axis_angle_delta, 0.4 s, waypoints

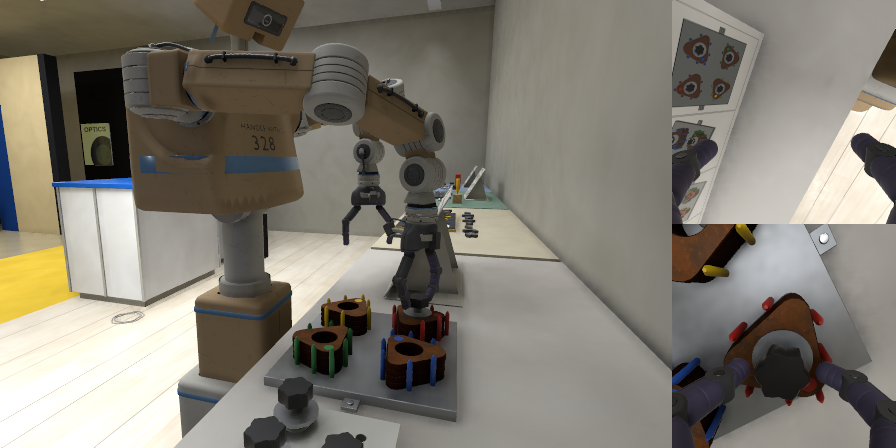R 435 -96 89, 0 0 -100, 56 83 0, 50, tips 0 -34 146, 0 32 147. L 277 185 136, 0 0 -100, -92 -40 0, 102, tips 0 60 146, 0 -59 147. Base. Camera 484 -810 352, -28 94 -17, 96 29 0

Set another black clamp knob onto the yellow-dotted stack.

right position: -0.6 -1.5 3.2; rotation: -0.02 0.00 1.00 5.3; gripper: 4.9; thumb: 0.0 0.1 0.0; index: 0.0 0.1 0.0
left position: 0.0 0.0 0.0; thumb: 0.0 0.0 0.0; index: 0.0 -0.1 0.0
base: 0.0 0.0 0.0
